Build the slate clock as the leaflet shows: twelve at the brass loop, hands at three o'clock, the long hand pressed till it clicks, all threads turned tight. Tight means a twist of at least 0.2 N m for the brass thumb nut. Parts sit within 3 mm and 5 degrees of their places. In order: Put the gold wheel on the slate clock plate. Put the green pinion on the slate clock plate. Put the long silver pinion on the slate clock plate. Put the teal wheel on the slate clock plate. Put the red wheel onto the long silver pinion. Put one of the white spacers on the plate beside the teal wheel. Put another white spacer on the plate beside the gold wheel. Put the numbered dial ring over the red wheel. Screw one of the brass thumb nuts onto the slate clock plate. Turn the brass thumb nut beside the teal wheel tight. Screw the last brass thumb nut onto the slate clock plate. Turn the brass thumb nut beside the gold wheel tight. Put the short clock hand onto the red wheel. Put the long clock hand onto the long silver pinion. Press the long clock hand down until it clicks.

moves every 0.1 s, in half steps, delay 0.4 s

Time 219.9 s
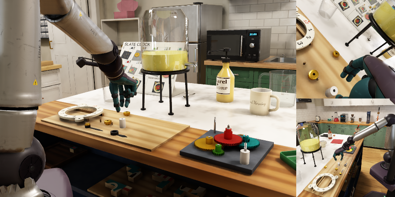C515 R473569488502600505532495595036t515522624i524572626m506572625r490540566l479539560e442475385

R502526496
R500548497
R500562497
R499560498
R499546496
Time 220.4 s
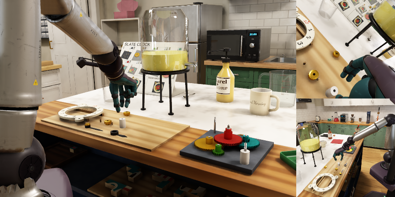C515 R473569488501600505532495595036t515522624i524572626m506572625r490540566l478539560e443476385

R499524496
hold
hold
R499500498
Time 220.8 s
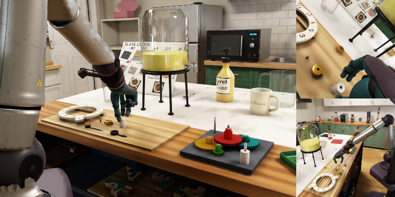C515 R473579488501600505532495595036t515522624i524572626m506572625r490540566l479539560e445477390

hold
hold
Rt500505500i500493499m500495500
hold
Rt500505500i500493500m500495500
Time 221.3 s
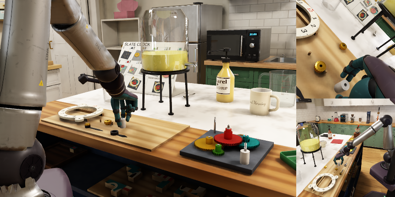C515 R473582488501600505532495595036t515522624i524572626m506572625r490540566l478539560e446477391

Rt500505500i500495500m500495500
Rt500504500i500495500m500495500
Rt500505500i500494500m500495500
Rt500505500i500495500m500495500
Rt500499500i499500500m500495500
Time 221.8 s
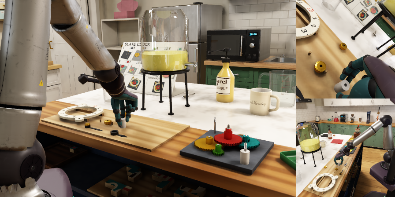C515 R473582488501600505532495595025t515526624i524565625m506567625r490540566l478539560e446477392

Rt500499500m500495500
Rt500506499i499495499m500499499
Rt501511497i499492498m500497497r500501498l500500498
Rt501511497r500500497l501500497
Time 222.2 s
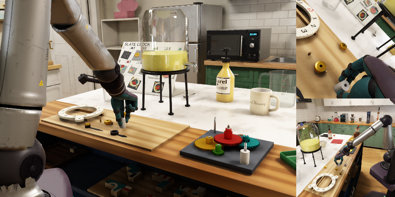C515 R473582488501600505532495595016t515530625i525561626m506561626r490540566l478539560e446477392

R499492498m500496498r500500497
R499480498r500500497l501501497
R500454497r500500497
R504426495r500500497l500500498
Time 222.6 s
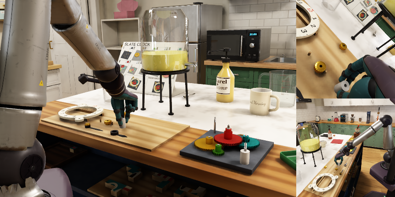C515 R473582488501600505532495595015t515531625i524560626m506560625r490540565l478539559e446477392

R519404492502504499500i499493498r500500497l500500498
R544396483500508500500t501510498l500500498
R572406473500516500500r500501497l500501498
R599426463500522500500t501511497l500501498
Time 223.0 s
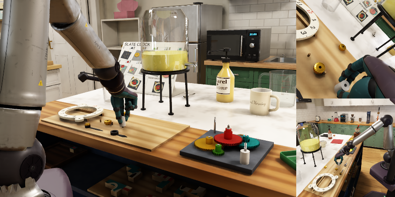C515 R473579488501600505532495595014t515531624i524560626m506560625r490540561l479540555e445477390

R615452457500526500500
R627474454500528500500i498493498r499501499l500501499
R628488452499528498500t501511497
R630496451499528498500i498492497r499502499e521506519
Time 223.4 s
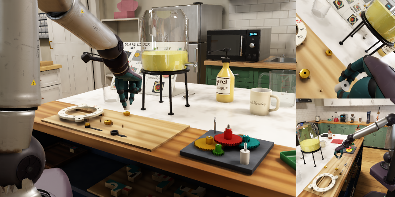C515 R479563486502600505536495593014t515531625i524559626m506559625r490540558l479540553e442475382

R630498451500528500500
R629498454500528500500t501512497m500496499
R630498451500528500500
R630500451499528498500t502513496
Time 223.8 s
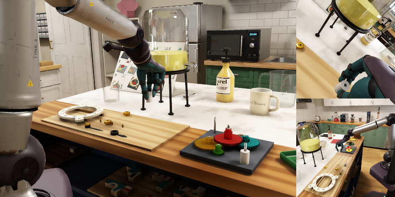C515 R500557479502600505550495586014t515531625i524560626m506559625r490542556l478541551e444475381

R625502452500528497500
R621508455500528497500
R599514463502522499500
R571520472500516500500
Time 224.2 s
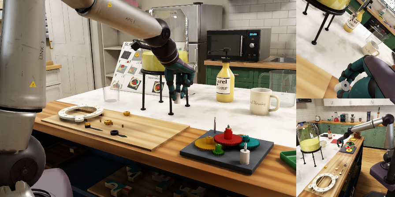C515 R523557471503600504564495577014t515531625i524559626m506559625r490543556l478542551e449477385

R539518482
R517510490
R504504495500502497500
hold
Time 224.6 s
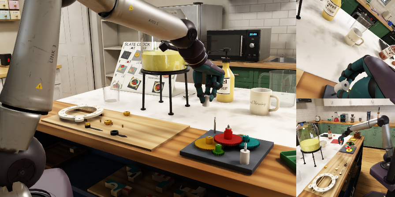C515 R544558464504600503575495565013t515532624i524560626m506560625r490543556l478542551e457480390

hold
R499498498
R499500498
R499510498501500502500
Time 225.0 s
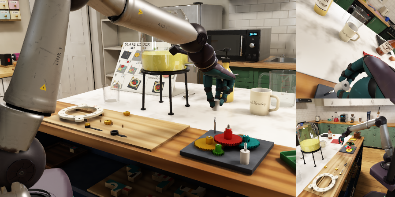C515 R549561462504600503578495563013t515532624i524560626m506560625r490543556l478542551e460481391

R498520497502500503500
R499530496
R499532496502500503500
R499528498501500502500
R499522498
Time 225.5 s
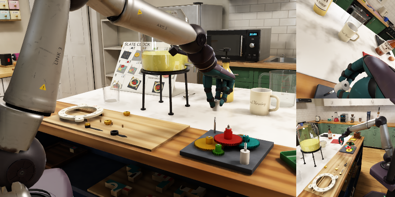C515 R549561462504600503578495562013t515532624i524560626m506560625r490543556l478542551e460481391

hold
hold
hold
hold
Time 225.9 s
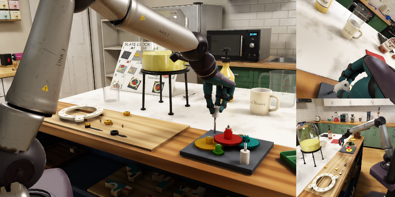C515 R549567462502600504578496562013t515532624i524560626m506560625r490543556l478542551e462482392

R498508497
R498518497
R499534498i498491497
R499546498
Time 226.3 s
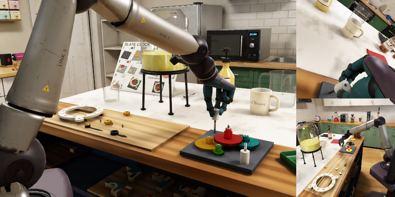C515 R549568462503600504578495562013t515532624i524560626m506560625r490543556l478542551e463482392

R499548498
R499542498
R499530498
R498520497
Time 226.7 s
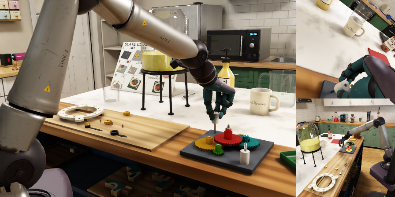C515 R549572462502600504578495562013t515531624i524560626m506559625r490543556l478542551e464483393

hold
hold
R499500498
hold
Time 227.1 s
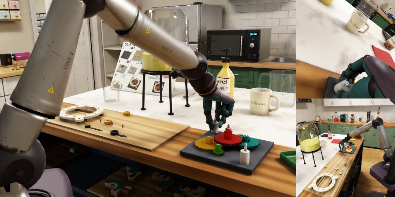C515 R549579462502600504578496562013t515531624i524560626m506559625r490543556l478542551e467484394

hold
Rt500506499i499495499m500499500
R499496498t500501500i500500501m500500501
R499486498t500498500i500502500m500502500
R498470497t500496499i500504499m500504499
R498440497t500490499i500512499m500512499r500499502l500499501
R496416498t500488500i500515499m500515500r501497503l500500503
R488410504500494500500t500493500i500510500m500510500r500498506l500499503
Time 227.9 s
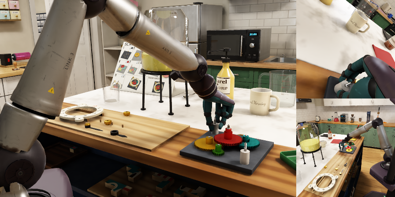C515 R549580462503600504578495562015t515530625i524560626m506560626r490543556l478542551e467485395

R473420510500488500500r500499504l501498506
R443440526500474500500
R410460540500460500500i500499500r500500502l500500503
R387476552502448499500r500500502l500500502
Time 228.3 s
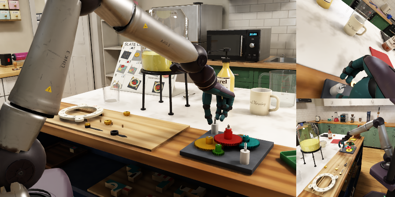C515 R549572462503600504578495562035t515521624i524571625m506571625r490541558l478541552e464483393

R378488556502444499500r500500502
R374494558502444499500r500500502
R374498558500444500500r500500502
R373500559500442500500r500500502
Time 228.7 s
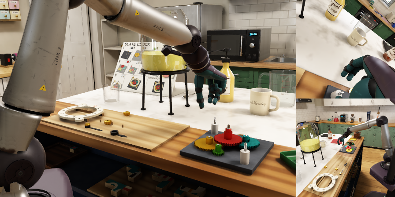C515 R541561466502600504569495572041t515519624i524575626m506575625r490540562l478539558e459480388

R374498558500442500500
R374498558503442500500
R374498558501444502500e506504515
R374498558501444502500
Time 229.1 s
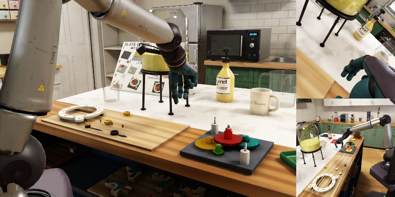C515 R519559477501600505542495591041t515519624i524574626m506575625r490540565l478539559e456478384

R374498558500444500500
R374498558502442499500
R374498558502442499500
R375500560500444500500
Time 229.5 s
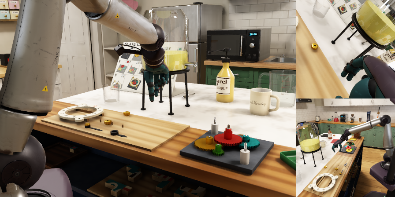C515 R498560487500600506509495599041t515519624i524574626m506575625r490540566l478539559e457478385

R375504560500444500500
R377512558500444500500
R378520556501446502500
R388536550501450502500
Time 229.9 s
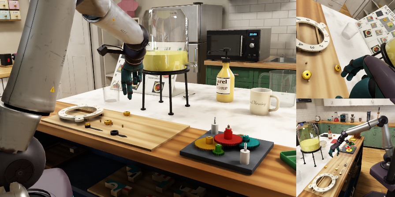C515 R476560497499600505475495597041t515519624i524574626m506575625r490540566l478539559e460480390

R403550543500456500500
R434552528500470500500
R463546514502484499500
R485528503503494500500
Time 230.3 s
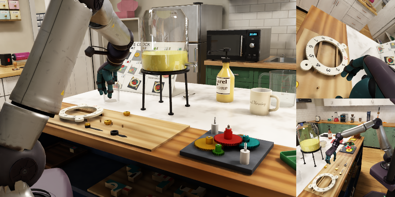C515 R455561508497600504444495583041t515519624i524574626m506575625r490540566l478539559e464486401

hold
hold
hold
R499498498
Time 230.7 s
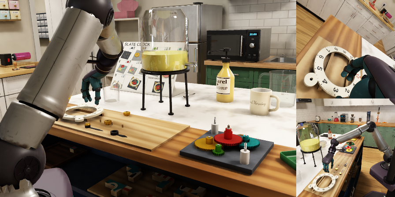C515 R442570514497600503429495570041t515519624i524574626m506575625r490540566l478539559e467492411

hold
R499498498500502500500
R498498497500504500500
R497498495500504500500
R497498495500504500500
R497498495500504500500
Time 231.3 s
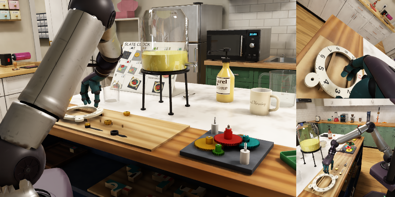C515 R441572514496600504428494569041t515519624i524574626m506575625r490540566l478539559e468493412

hold
hold
hold
R499510498
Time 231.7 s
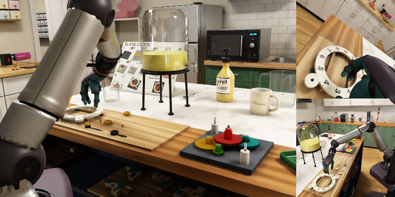C515 R441572514496600504429495571041t515519624i524574626m506575625r490540566l478539559e467492411

R498522497
R498542497
R498552497
R499550498
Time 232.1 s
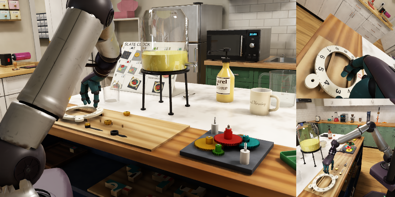C515 R441572514496600504430495571041t515519624i524574626m506575625r490540566l478539559e467492411

R499538498
R499522498
hold
hold
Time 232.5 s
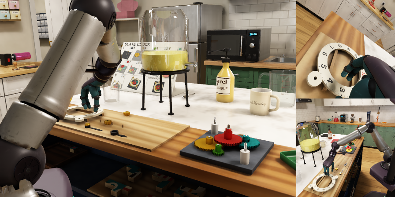C515 R441578514496600504430495571041t515519624i524574626m506575625r490540566l478539559e469494413

hold
Rt500505500i500495500m500496500
hold
Ri500495500m500496500
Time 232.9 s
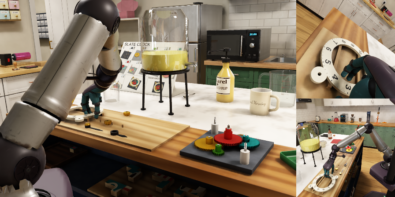C515 R441583514496600504430495571041t515519624i524574626m506575625r490540566l478539559e470496414

Rt500504500i500494500m500496500
Ri500494500m500496500
Rt500503500i500494500m500496500
Rt500504500i500500499m500496500
Rt500499500m500496500
